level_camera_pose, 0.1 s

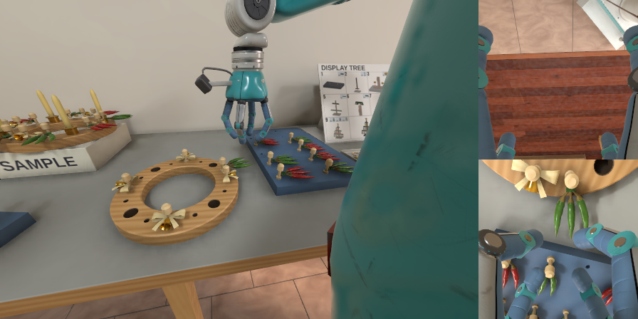R 16 123 344, 0 100 0, 31 0 95, 40, tips 0 -26 123, 26 0 123, 0 27 123, -26 0 123. L -390 -103 -230, 0 100 0, 60 0 80, 126, tips 0 73 123, 73 0 123, 0 -73 123, -73 0 123. Base. Head -53 29. Camera 236, 0 48 88, 100 0 0
R504531336500600500531500595040t500500500i500500500m500500500r500500500 L402474193500600500560500580126t500500500i500500500m500500500r500500500 B500500500 E500500

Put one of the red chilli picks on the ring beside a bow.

R519530339500600500540500592040i501500500 L402474193500600500561500580126
